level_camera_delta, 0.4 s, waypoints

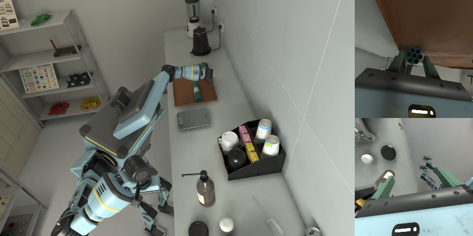R -236 858 452, -1 100 0, -100 -1 -7, 109. L 68 1138 1635, -5 62 78, -100 0 -6, 50. Base. Camera 1165, -10 69 72, 99 15 0

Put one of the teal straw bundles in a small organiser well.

R500500500500500499500 L499503500501501499497 B500500500
